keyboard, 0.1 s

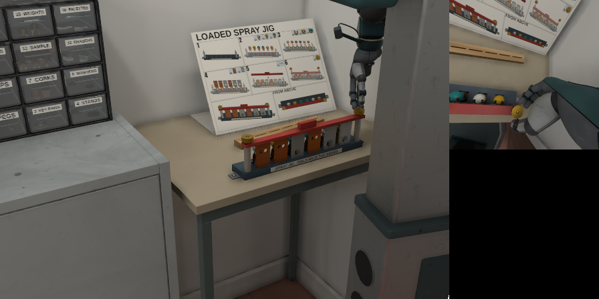R 337 428 1203, -5 83 -56, 8 56 83, 35, tips 15 22 125, 24 71 125, 7 72 125. Base. Camera 551, -1 42 91, 100 2 0

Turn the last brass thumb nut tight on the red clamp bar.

> a1 f4 s1 i7 q7 l2 x1
